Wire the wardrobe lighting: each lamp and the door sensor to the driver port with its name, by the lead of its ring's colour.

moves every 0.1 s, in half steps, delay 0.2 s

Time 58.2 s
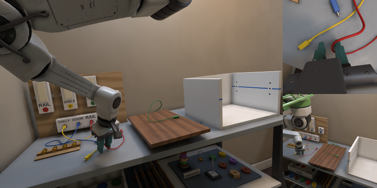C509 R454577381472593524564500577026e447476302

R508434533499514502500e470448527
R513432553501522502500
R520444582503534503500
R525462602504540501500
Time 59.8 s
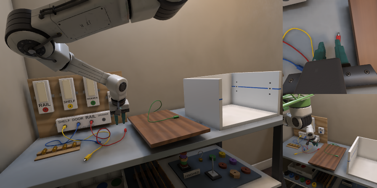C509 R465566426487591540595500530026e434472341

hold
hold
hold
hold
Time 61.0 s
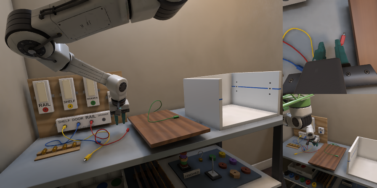C509 R465566425487591540595500530026e434472341

R517512507502518501500
R525520509502526499500
R528528510502528499500
R521532508502522501500
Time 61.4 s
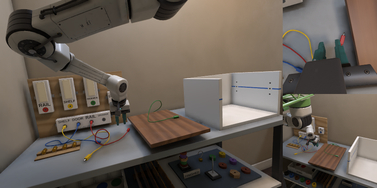C509 R468568426491591541598500521026e433472344

R513532506500512500500
R503530503
R501526502
R501520502e504514509
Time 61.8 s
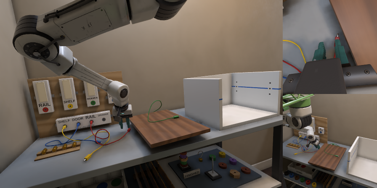C509 R471575428497590543600500508026e434475347

R499520502500500500475e502510509
hold
hold
hold
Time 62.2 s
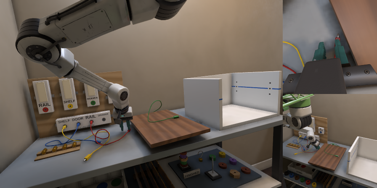C509 R472576428498590543600499508025e434475348

hold
hold
hold
hold
hold
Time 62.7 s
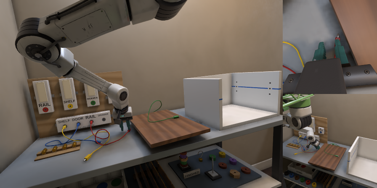C509 R472576428498590543600498508025e434475348

hold
hold
hold
hold
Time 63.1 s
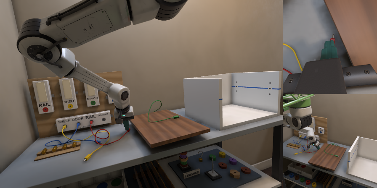C509 R474576428500590543600497507000e434475348

R485512500
R484502500
R478478498498498508500
R476450496498496508500
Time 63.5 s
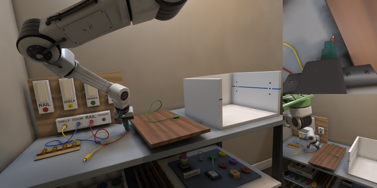C509 R472576428498590543600498508000e434475348

R459426491497492510500e491452471
R436420485496490514500e497466441
R408426480493486519500e505492425
R389438475488484522500e511506428
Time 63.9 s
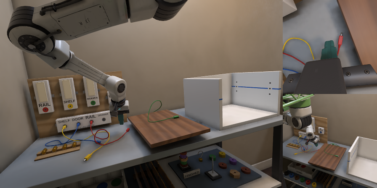C509 R463563427490591541599505513000e432467342

R377452472488482522500e510500447
R374462469488482522500e510504455
R372470468489484518500e507496465
R371474470493488513500e504482470
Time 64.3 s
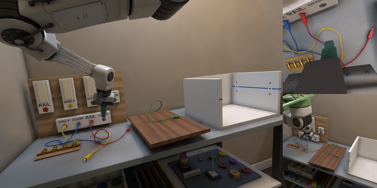C509 R439552421471591531595522523000e434467329

R371474472497494510500e509496465
R373476473
R374476475505500503500
R373476479507500504500
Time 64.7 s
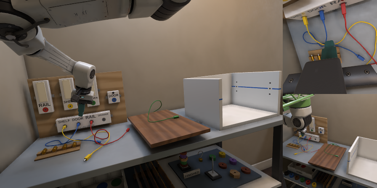C509 R412547415464590526592529528000e436466322

R375476479507502504500
R380476485508502502500e499500502
R392480494506502502500e495504517
R408484503503502503500e493508527
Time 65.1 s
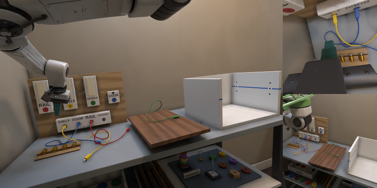C509 R385542411463588531592529528000e437465320

R435490512
R459494516502500501500
R477494517
R491498510
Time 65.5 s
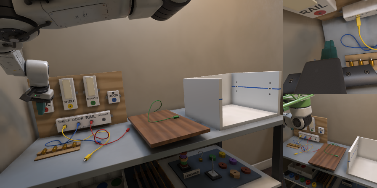C509 R370539412463587533592529528000e435467326

R498498506
R499500502
hold
hold
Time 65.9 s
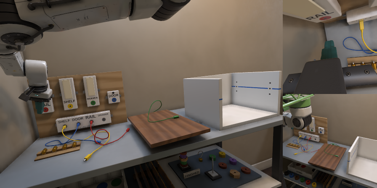C509 R369539414463587533591529528000e435467328

hold
R506500493500500500520
R512500487
R530504481
R553508479
R583514485e512486456
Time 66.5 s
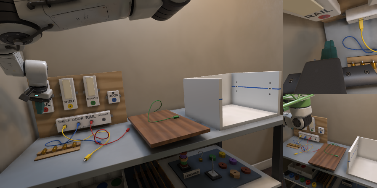C509 R370539412462587533591529528005e435467324

R605518495e510484463
R622522509501504498500
R628526517502508494500
R632526527503516488500e506516491
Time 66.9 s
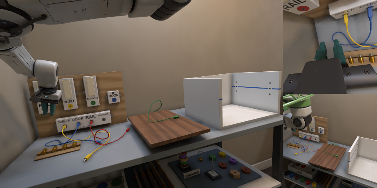C509 R386542410462587533591529528020e437465318

R634526531503522482500
R636526534502526478500
R638528534502530478500e501526511
R638528534502532476500e499526518
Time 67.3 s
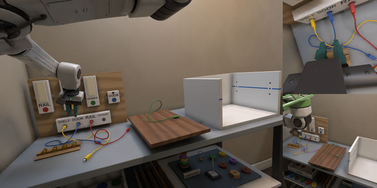C509 R413547414472588538596522519020e439468315

R636526532500532475500e497528526
R633528529498532475500e498534532
R629530528498530477500e497536541
R616534524498522483500e499538541
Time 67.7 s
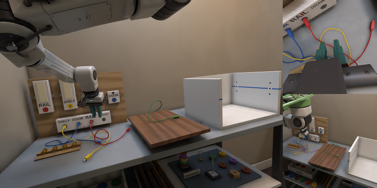C509 R445554422499591542600503495020e439476320

R596534521499516487500e502538540
R571530515500510492500
R545526510499506496500
R524520504
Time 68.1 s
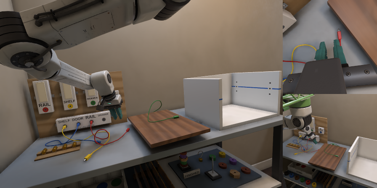C509 R466560427515590540598492481020e439481327

R508514502
hold
R500500500
hold
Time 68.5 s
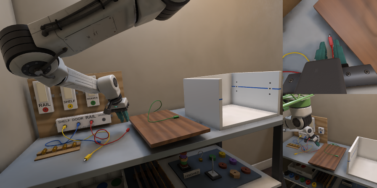C509 R472565428518590539597490478020e440486330

hold
R500508500501500498500
R502518501501498498500
R504536501501498496500
R506548502
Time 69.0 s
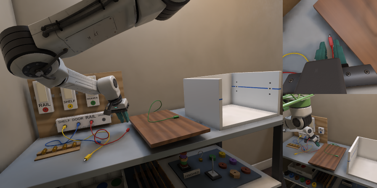C509 R473567428519590539597489478020e440487330

R506548502
R506540502
R504528501
R502516501500500500480
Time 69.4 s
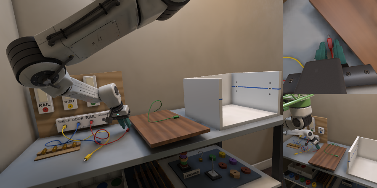C509 R474576429520590540597488479020e443493331

R500506500
R500502500
hold
hold
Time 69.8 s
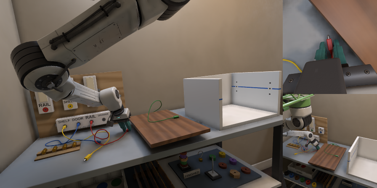C509 R474578429520590540597488479020e443494331

hold
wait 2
R500498500
R500492500
R496482501
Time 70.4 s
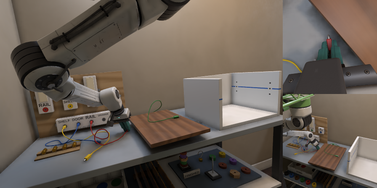C509 R474578429520590540597488479011e443494331

R488462499499498502500
R476444498501494504500
R454428494502490507500e483450479
R430422490501486511500e480438472
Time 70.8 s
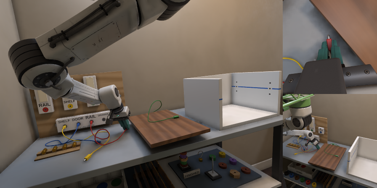C509 R473575429519590540597489479011e442492331

R407428484500480515500
R390438479501476519500
R376450475502472523500
R371462472500470525500
